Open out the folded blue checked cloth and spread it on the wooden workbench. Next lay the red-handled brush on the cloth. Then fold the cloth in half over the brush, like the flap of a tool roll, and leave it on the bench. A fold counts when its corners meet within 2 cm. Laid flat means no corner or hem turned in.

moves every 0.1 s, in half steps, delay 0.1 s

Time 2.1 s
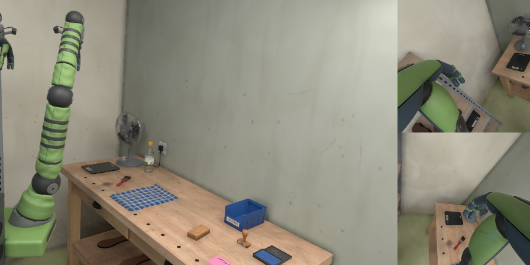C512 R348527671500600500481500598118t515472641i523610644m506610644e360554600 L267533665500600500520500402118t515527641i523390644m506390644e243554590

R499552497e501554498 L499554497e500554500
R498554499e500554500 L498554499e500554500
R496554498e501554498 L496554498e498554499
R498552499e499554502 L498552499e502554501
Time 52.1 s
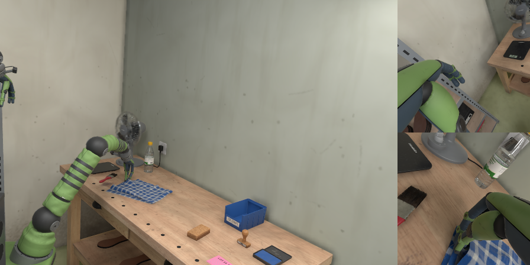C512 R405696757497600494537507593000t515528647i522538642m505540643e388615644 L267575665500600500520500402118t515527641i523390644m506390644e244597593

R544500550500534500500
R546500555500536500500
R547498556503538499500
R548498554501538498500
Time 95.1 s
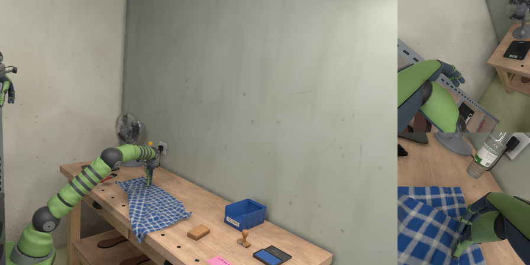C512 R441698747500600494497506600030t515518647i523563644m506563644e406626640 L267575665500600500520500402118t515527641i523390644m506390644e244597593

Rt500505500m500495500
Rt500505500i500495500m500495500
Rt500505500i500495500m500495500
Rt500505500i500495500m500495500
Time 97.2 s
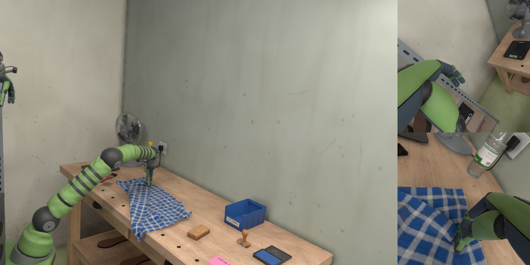C512 R441698747500600493497507600000t514529646i522538642m505542644e406625640 L267575665500600500520500402118t515527641i523390644m506390644e244597593

R473448486
R466428483t503519498m500492496
R470432484
R479456488i497492496
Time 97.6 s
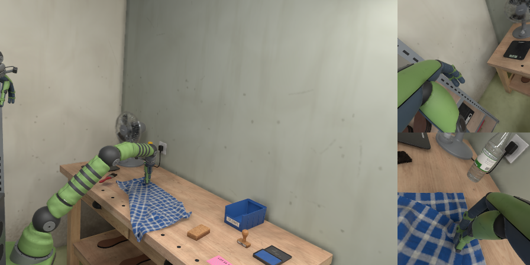C512 R437690745500600493497507600000t514531646i523538642m506543644e402621637 L267575665500600499520500402118t515527641i523390644m506390644e244597593

Rt502519498
hold
hold
R499496497
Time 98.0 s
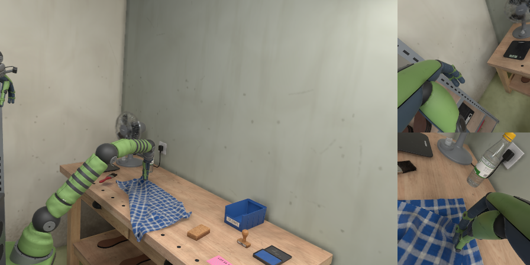C512 R435687744500600493497507600000t514532646i524538642m506543644e401620637 L267575665500600499520500402118t515527641i523390644m506390644e244597593

Ri496493497
R503500497t502510500i498500499m500500498
R507502494t501494501i500520503m500512499
R510506493t501483501i501527502m500518500
R512506492t501480500i501521501m500522500
R511506494i499513499
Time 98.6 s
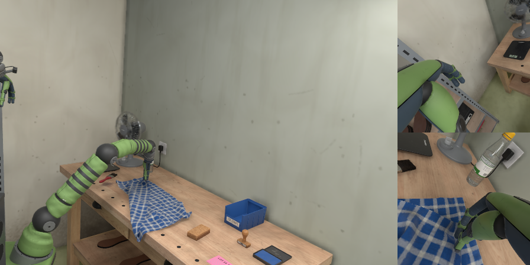C512 R437687744500600493497507600022t515522647i524560645m506557644e402620636 L267575665500600500520500402118t515527641i523390644m506390644e244597593

R511506494
R511506494
R512508492
R512506492
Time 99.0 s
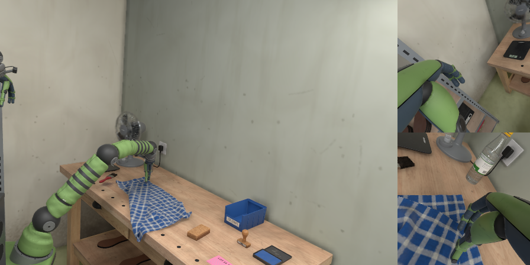C512 R439689743500600493497507600040t515513646i523568644m506568643e403621636 L267575665500600500520500402118t515527641i523390644m506390644e244597593

R511506494
hold
R503500497
hold
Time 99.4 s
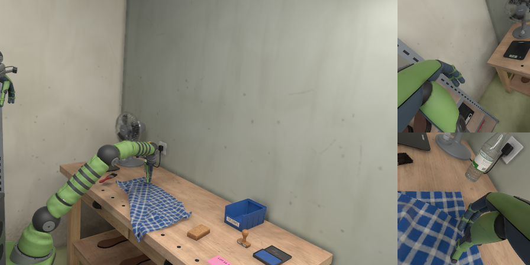C512 R441690743500600493497507600040t515513646i523568644m506568643e403621636 L267575665500600500520500402118t515527641i523390644m506390644e244597593

hold
hold
R500518504500494500500
R500536509500490500500
R500546509500490500500
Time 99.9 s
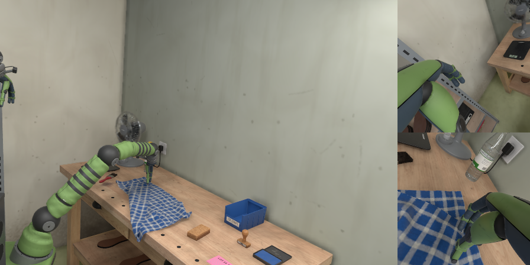C512 R441693743500600493494507600040t515513646i523568644m506568643e404623637 L267575665500600500520500402118t515527641i523390644m506390644e244597593

R500540504
R498524499
hold
hold
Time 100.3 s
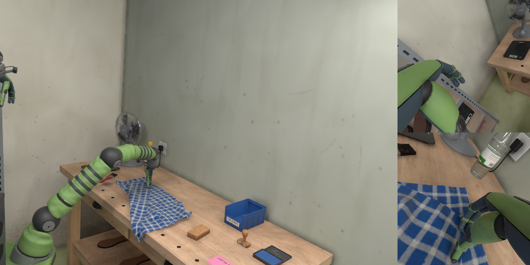C512 R441698744500600493492507599040t515513646i523568643m506568643e406624638 L267575665500600500520500402118t515527641i523390644m506390644e244597593

hold
Rt500503500i500498500m500498500
Rt500505500i500496500m500496500
Rm500496500
R499502497t500505500i500496500m500496500
Rt500505500i500496500m500496500
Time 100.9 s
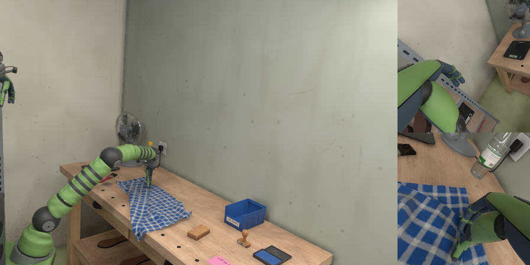C512 R441698744500600493492507599032t515517647i523564643m506564643e406624638 L267575665500600500520500402118t515527641i523390644m506390644e244597593

Rt500505500m500496500
Rt500505500i500496501m500496501
Rt500505500i500496501m500496501
Rt500505500i500496500m500495500
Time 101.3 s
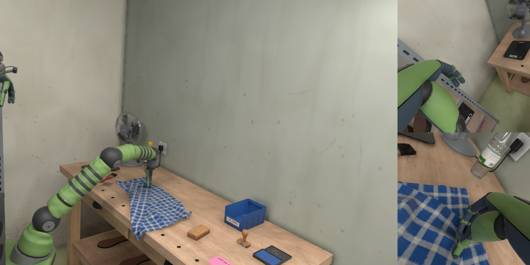C512 R441698744500600493492507599023t515521647i523560644m506559644e406624638 L267575665500600500520500402118t515527641i523390644m506390644e244597593

Rt500505500i500495500m500494500
Rt500505500i500495500m500494500
Rt500505500i500495500m500495500
Rt500505500i500495500m500494500
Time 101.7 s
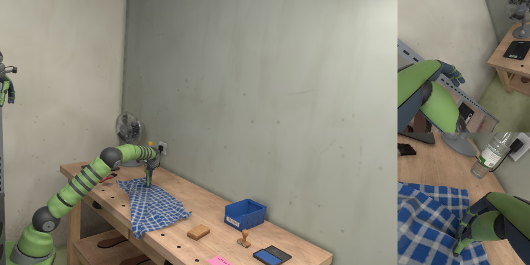C512 R441698744500600493492507599014t515524646i523554644m506552644e406624638 L267575665500600500520500402118t515527641i523390644m506390644e244597593

Rt500505500i500495500m500494500
Rt500505500i500494500m500494500
Rt500505500i500494500m500494500
Rt500501500i500494500m500495500
